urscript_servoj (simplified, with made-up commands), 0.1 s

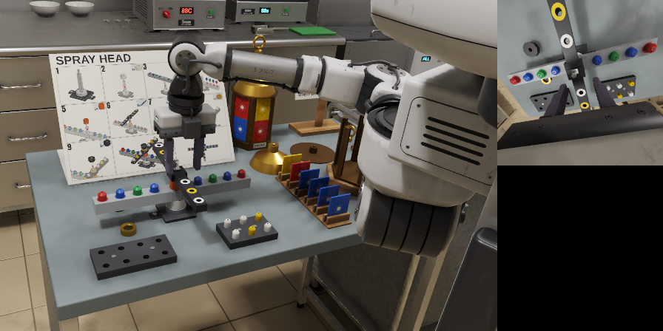R joints 63 93 -85 106 -85 94 65, 720 -84 129, 0 1 -100, -38 -93 -1, 48. Torso joints 640. Base. Camera 76 507 590, 56 -69 -46, -75 -66 9
servoj([1.1033, 1.6219, -1.4765, 1.8493, -1.4897, 1.6401, 1.1396])
rq_move(145)
set_torso([0.640])
set_base([0.000, 0.000, 0.0000])

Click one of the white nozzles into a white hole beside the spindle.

servoj([1.2137, 1.6334, -1.4453, 1.9847, -1.4548, 1.6545, 1.1676])
rq_move(198)
